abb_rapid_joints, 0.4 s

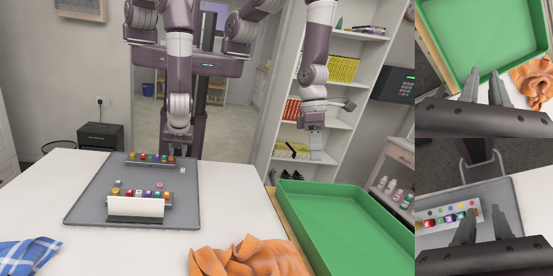R joints -27 62 34 74 23 34 9, 301 -8 68, -42 3 -91, 6 100 0, 31. L joints 25 51 11 106 -2 -12 -144, 478 382 184, 37 16 -92, 81 -54 23, 21. Torso joints 904. Base. Camera 1004 2 433, -91 11 -39, 7 99 13
T_ROB_R: MoveAbsJ [-27.5,62.0,33.7,74.3,23.2,34.0,9.0], vmax, fine, tool0;
T_ROB_R: g_MoveTo 30.9;
T_ROB_L: MoveAbsJ [25.0,51.4,11.1,106.1,-2.2,-12.2,-144.2], vmax, fine, tool0;
T_ROB_L: g_MoveTo 21.2;
Set_torso [903.8];
Set_base [0.0,0.0,0.0];

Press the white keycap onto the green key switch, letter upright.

T_ROB_R: MoveAbsJ [-31.5,64.2,31.3,71.7,12.3,37.1,5.9], vmax, fine, tool0;
Set_base [0.1,-0.1,0.0];
